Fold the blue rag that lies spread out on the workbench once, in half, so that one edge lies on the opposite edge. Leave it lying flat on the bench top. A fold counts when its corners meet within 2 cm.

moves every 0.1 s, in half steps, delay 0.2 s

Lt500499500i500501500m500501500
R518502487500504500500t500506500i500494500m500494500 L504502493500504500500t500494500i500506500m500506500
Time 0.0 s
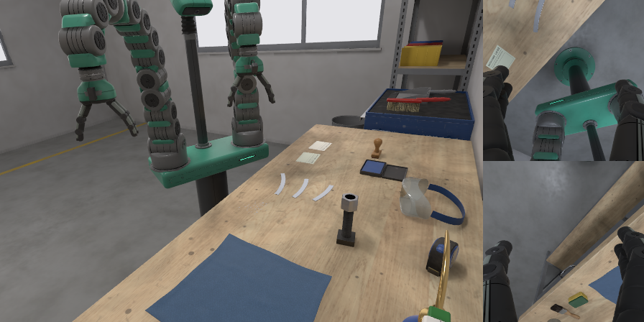C524 R403560445500600500599500515126t500425646i512574647m488574647e409479507 L507556502500600500401500485126t500575645i512426647m488426647e501478564

R549504467500512497500t500512500i500489500m500489500 L507504481500512500500t500488500i500512500m500512500
R573508451500518497500t500511500i500489500m500489500 L509506473500518500500t500489500i500511500m500511500
R582510443499522496500t500509499i500490499m500490499 L509508470500522500500t500491500i500511500m500511500
R587512439499524496500t500507500i500489500m500489500 L511510469500524500500t500493500i500511500m500511500
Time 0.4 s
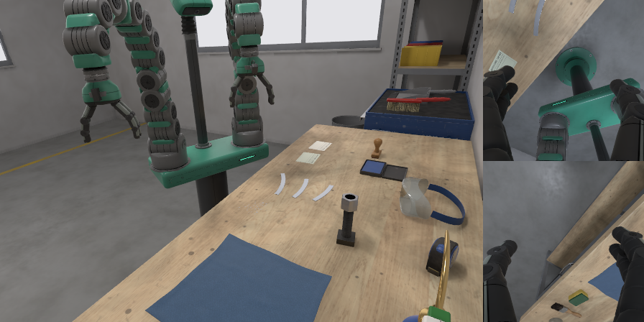C524 R410560440501600500600499509114t500434646i512565647m488565647e411480504 L508556499500600500400500491113t500566646i512435647m488435647e502479562

R588516438497524494500t500506500i500489500m500489500 L514512469499524499500t500494500i500511500m500511500
R587522439497522494500t500506500i500488500m500488500 L512516470499522499500t500494500i500511500m500511500
R587522439497522494500t500506500i500489500m500489500 L511518469500522500500t500494500i500511500m500511500
R588526438497522494500t500507500i500489500m500489500 L511520469500522500500t500493500i500511500m500511500
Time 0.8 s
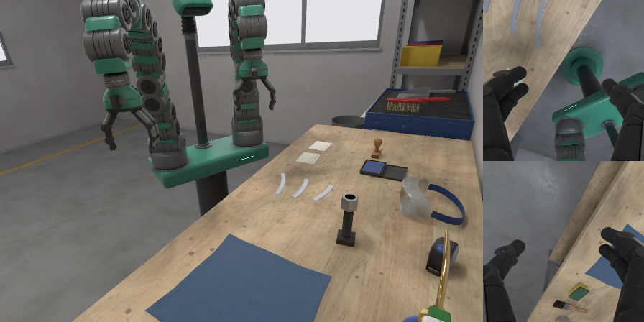C524 R429563428503600499600497492092t500443646i512552647m488552647e421485492 L510558492500600500400500509091t500557646i512449647m488449647e505481555

R588526440497522494500t500508500i500488500m500488500 L512522470500522500500t500492500i500511500m500511500
R587528439497522494500t500509500i500488500m500488500 L512522470500522500500t500491500i500512500m500512500
R585528440497524494500t500509500i500488500m500488500 L512524470499522499500t500491500i500512500m500512500
R584532439497524494500t500509500i500488500m500488500 L511526472497522500500t500491500i500512500m500512500
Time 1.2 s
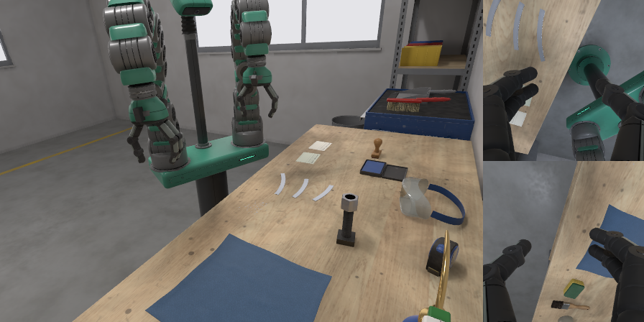C524 R448569415506600498597494475069t500452646i512538647m488538647e431492479 L513563486500600500403500525069t500548646i512462647m488462647e507484548

R582538440497522494500t500509500i500495500m500495500 L511530472500522500500t500491500i500506500m500506500
R581544442496520496500t500512500i500495500m500495500 L509534470500522500500t500489500i500506500m500506500
R580548443497520497500t500512500i500497500m500497500 L509538470500520500500t500488500
R580552443499520496500t500501499 L511540472499520499500t500498499
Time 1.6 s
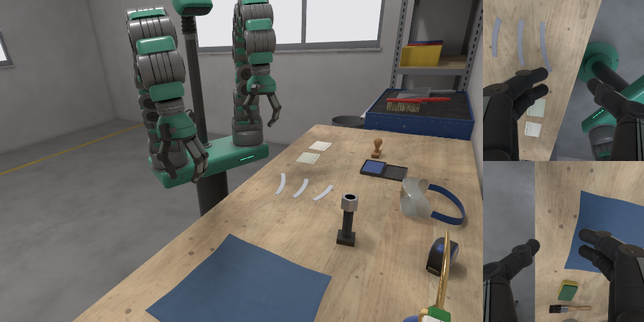C524 R466576402508600496591491460047t500463646i512527647m488527647e439502466 L515569479501600500409501541046t500537646i512473647m488473647e510487542

R575554445497522494500t500507498i500492498m500492498 L511542472497520500500t500492498i500507498m500507498
R566550452497518494500t500504500i500499500m500499500e529572450 L509540476499518501500t500496500i500500499m500500499
R554542461497514497500e523568456 L508534483500514500500t500495499i500502499m500502499
R533528474497510497500t500501500i500501500m500501500e515544473 L503522489499510499500t500492498i500505499m500505499
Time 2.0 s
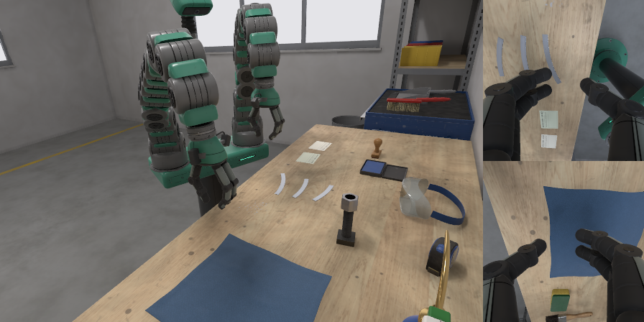C524 R485589389510599494583488445030t500473645i512521646m488521646e450522450 L518579472500600500417501555030t500526645i512479646m488479646e512493534

R512514487t500502500i500502500m500502500e505516491 L501510496t500499500i500498501m500498501
Ri500501500m500501500e499496501 L500502500500500500500
R500498500t500501500 L500500500
hold
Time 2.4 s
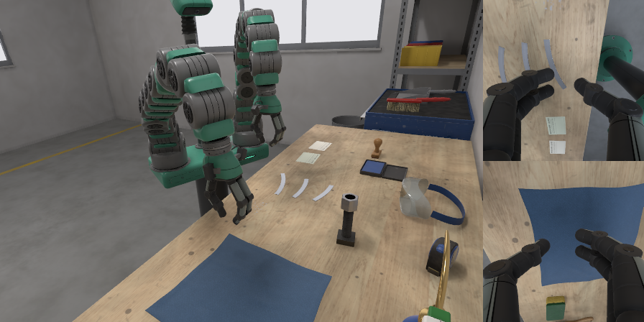C524 R489592386510599492580487442031t500475645i512523646m488523646e452528446 L518582471501600499419501559026t500523644i512480646m488480646e512495532

R503514491500500500500
R502536477503500503500e512534476
R504556473504498504500e523552467
R507570476504498507500e529558470
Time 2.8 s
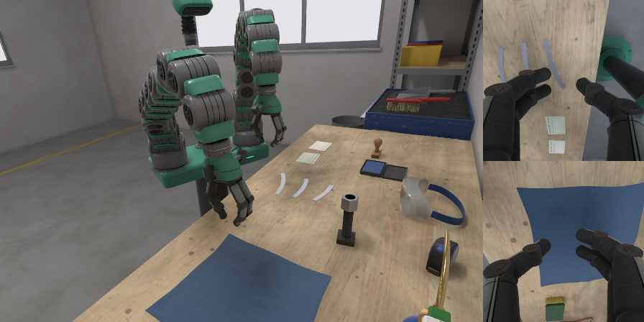C524 R489594384510599493580487442030t500475645i512523646m488523646e452529446 L518582471501600499419501559030t500524645i512477647m488477647e512495532

R503576483504500510500e529556475 L500500500
R503580491507500510500e527556481
R503566497506500508500e518548484
R503546500504500507500e517534491
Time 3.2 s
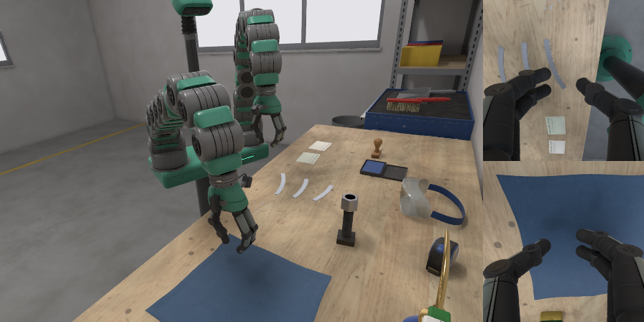C524 R490612380504600498581495442030t500475645i512523646m488523646e459544438 L518582471501600499419501559030t500524645i512477647m488477647e512495532

R500534500
R500530500500500503500
R497520506
R498508520
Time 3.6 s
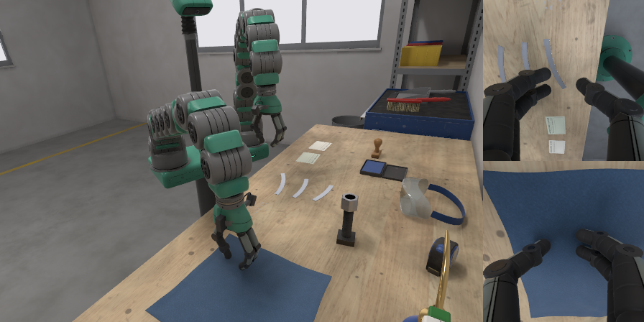C524 R490620380501600500581499442030t500475645i512523646m488523646e461549436 L518582471501600499419501559030t500524645i512477647m488477647e513495532

R495502537
R493502557e490436545
R488502567
R484502568t500498501
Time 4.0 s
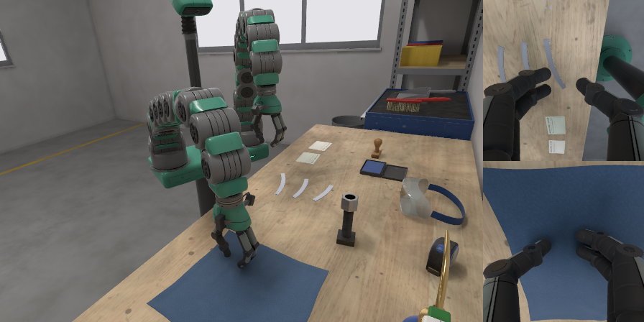C524 R489621387501600499581499442029t500477645i512523646m488523646e461539443 L518582471501600500419501559030t500524645i512477647m488477647e513495532

R487502571 L500500500
R489504572t500498501
R490504571t500497501
R489502572t500496502
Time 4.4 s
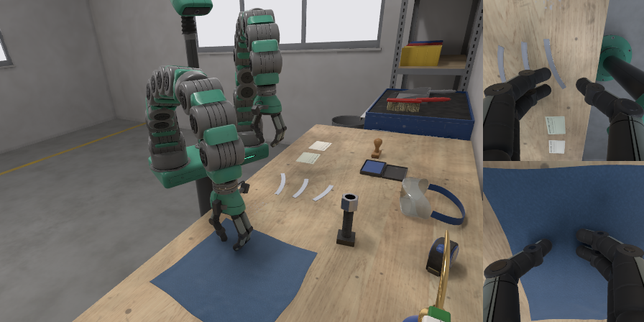C524 R486621402501600498581498442029t500478645i512524646m488523646e461527456 L518582471501600500419501559030t500524645i512477647m488477647e513495532

R490504565
R491504555t500496502
R495502534t500495501
R500500517t500495501
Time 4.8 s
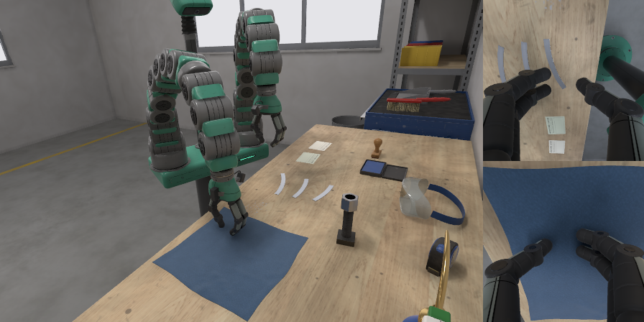C524 R484621415501600499581499442029t500477645i512524646m488523646e462521466 L518582471501600500419501559030t500524645i512477647m488477647e513495532

R501494504t500495501
R501482499t500496501
R497466489499500496500t500499500 L496502490499500499500
R488456472494500492500t500502499 L488508475497500497500
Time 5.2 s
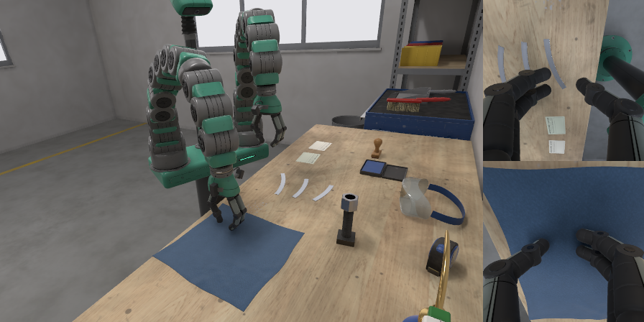C524 R483620418500600499581499442033t500473646i512523646m488523646e462518469 L518582471501600499419501559030t500524645i512477647m488477647e513495532

R477450455491500489500t500503499 L479512458497500494500
R469444443491500489500 L474514447497498494500
R465444433493500490500 L471518438496498496500
R462452427494500492500 L470524433
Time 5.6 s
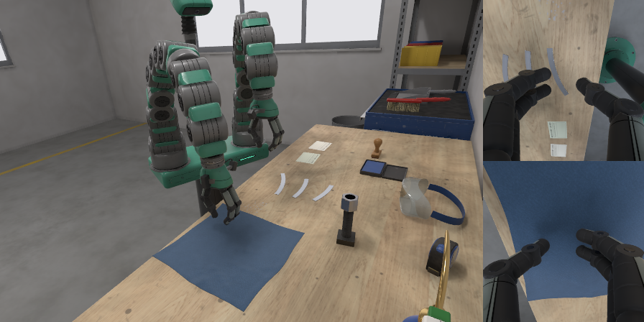C524 R480610411507600495581492442032t500474646i512523646m488523646e456514469 L515584464504600498419504558030t500524645i512477647m488477647e510497528

R462458424 L469522428
R458464423 L466522426
R459468419 L466524426
R459472419 L466524426
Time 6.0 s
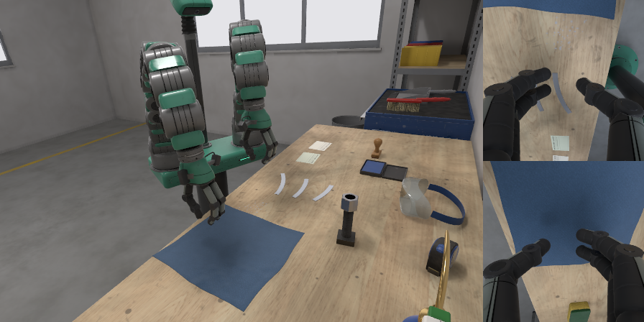C524 R471599393511599492581486442031t500475645i512523646m488523646e444514457 L508588447505600497419506558030t500524645i512477647m488477647e503508512

R462482427 L469520431
R469486437 L473518441
R479494458 L481512459
R491500480 L491506483
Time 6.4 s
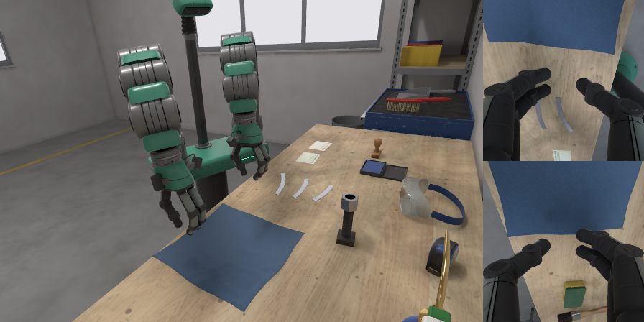C524 R464594379511599492581486442031t500475645i512523646m488523646e439520447 L502592434505600497419506558030t500524645i512477647m488477647e500518500

hold
R501500501
hold
hold
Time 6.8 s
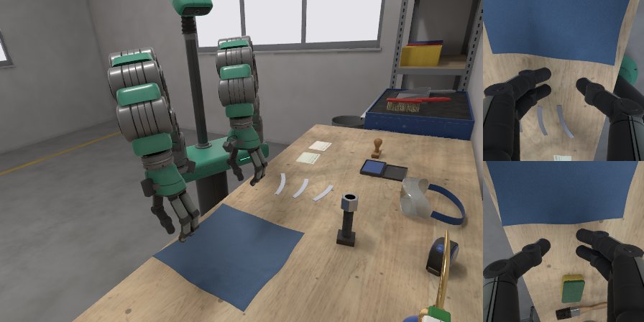C524 R461594375511599492580486442031t500475645i512523646m488523646e437526442 L500594430505600497419506558030t500524645i512477647m488477647e499523496

R521516504503500503500 L505516477497502494500
R541534506504502507500 L510534452493502490500
R550550506506502508500 L512554445494502492500
R544560503506502508500 L513560449496502496500
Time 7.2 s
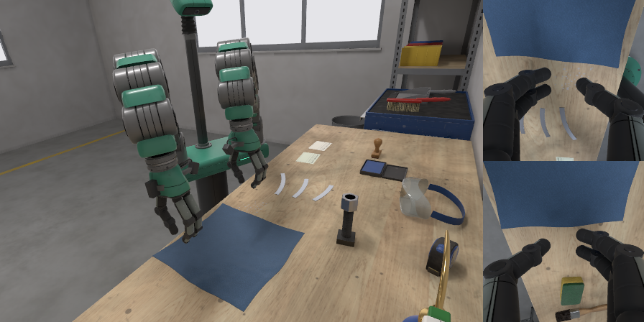C524 R465596376510599493581488442031t500475645i512523646m488523646e438527441 L501596427508600495419509558030t500524645i512477647m488477647e499525494

R528576502507502510500 L511576466500502503500
R516582501506500508500 L505576483503500508500
R506566500504500504500 L504566496507500510500
R500546500503500503500 L503546500507500510500
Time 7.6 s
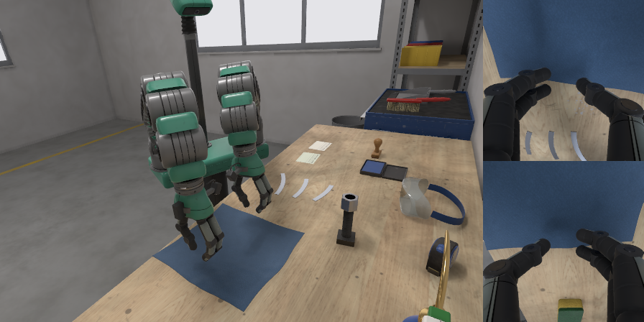C524 R472612377502600498581497441031t500475645i512523646m488523646e449539437 L503612418507600495420509559030t500524645i512477647m488477647e500542484

R499532499 L500532500504500510500
R500526500 L499526499503500506500
R500514500 L500514500
hold
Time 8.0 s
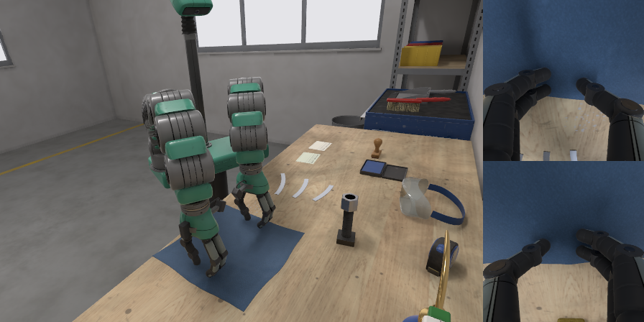C524 R472620377501600499581499441031t500475645i512523646m488523646e450543436 L503620418501600499419502559030t500524645i512477647m488477647e503548482

hold
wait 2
R500504500t500505500i500495500m500495500 L500504500t500496501i500505500m500505500
L500506500
Ri500495500m500495500 Lt500496500i500505500m500505500
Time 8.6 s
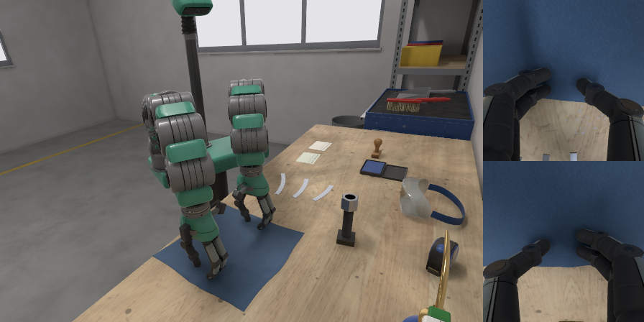C524 R472621377501600499581499441031t500475645i512523646m488523646e450543436 L503621418501600499420502559030t500524645i512477647m488477647e503549481

Rt500504500i500495500m500495500 Lt500495500i500505500m500505500
Rt500504500i500495500m500495500 L500506500500500500500t500495500i500505500m500505500
Rt500504500i500495500m500495500 Lt500495500i500505500m500505500
Rt500504500i500495500m500495500 Lt500495500i500505500m500505500
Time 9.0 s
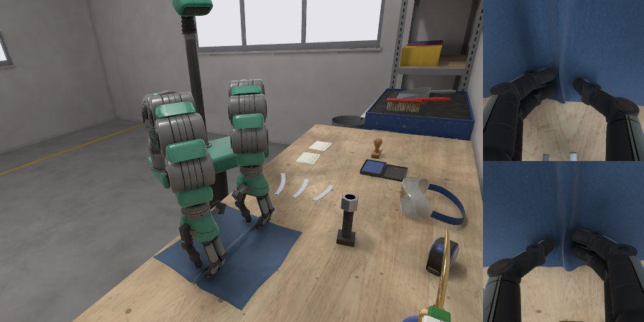C524 R472621377501600499581499441019t500481645i512517647m488517647e450543436 L503621418501600499420501559019t500519645i512483647m488483647e503549481

R500504500t500504500i500495500m500495500 L503506500t500495500i500505500m500505500
Rt500504500i500495500m500495500 Lt500496500i500505500m500505500
Rt500504501i500495500m500495500 Lt500496500i500505500m500505500
Rt500504501i500495500m500495500 Lt500495500i500506500m500505500
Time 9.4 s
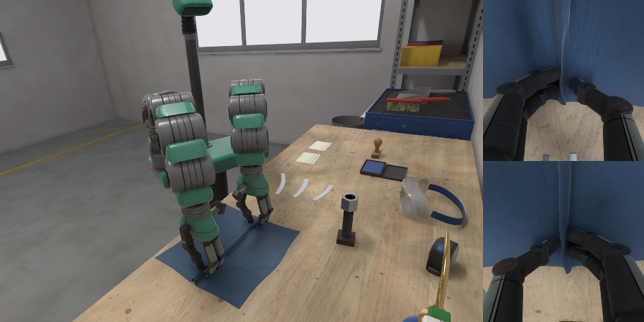C524 R472621377501600499581499441007t500486645i512511647m488511647e450543436 L503621418501600499420501559007t500513645i512489647m488489647e504549481

Rt500504500i500495500m500495500 Li500506500m500505500
Rt500505500i500495500m500495500 Lt500495500i500506500m500505500
Rt500505500i500495500m500495500 Lt500495500i500506500m500505500
Rt500505500i500495500m500495500 Lt500495500m500505500
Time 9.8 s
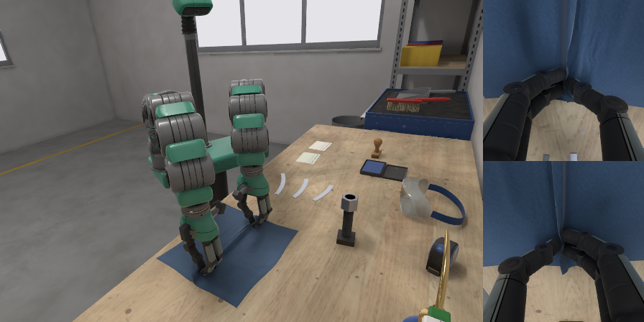C524 R472621377501600499581499441000t500490645i512505647m488505647e450543436 L503621418501600499420501559000t500509646i512495647m488495647e504549481

Rt500505498i500495498m500495498 Lt500496498i500504498m500504498
Rt500511495i500491496m500491496 Lt500490495i500508496m500508496
R501506499t500515493i500488494m500488494 L500506500t500486493i500511494m500511494
R503492497497500494500 L503494497497500494500i500512495m500512495
R507476496493500490500 L506478494493500490500t500486494
